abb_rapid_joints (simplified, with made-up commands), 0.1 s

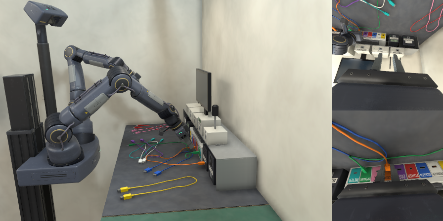R joints -15 57 4 79 -64 32 63, 659 -45 34, 54 0 -84, 1 100 1, 15. L joints -35 -7 -9 118 -52 43 49, 445 178 292, 70 0 -71, 0 100 0, 30. Torso joints 455. Base. Camera 447 -1372 521, 7 97 -22, 100 -8 -4
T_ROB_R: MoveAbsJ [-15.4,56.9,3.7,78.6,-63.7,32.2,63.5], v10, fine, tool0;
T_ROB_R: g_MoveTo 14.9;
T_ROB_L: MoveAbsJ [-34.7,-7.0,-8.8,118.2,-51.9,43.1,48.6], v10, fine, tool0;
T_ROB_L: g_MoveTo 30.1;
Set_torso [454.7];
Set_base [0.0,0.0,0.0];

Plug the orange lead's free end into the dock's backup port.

T_ROB_R: MoveAbsJ [-14.8,58.1,4.2,76.0,-63.3,32.5,61.9], v150, fine, tool0;
T_ROB_R: g_MoveTo 0.0;
T_ROB_L: MoveAbsJ [-34.7,-6.7,-9.0,118.0,-51.8,43.0,48.5], v20, fine, tool0;
Set_base [-0.2,0.0,0.0];
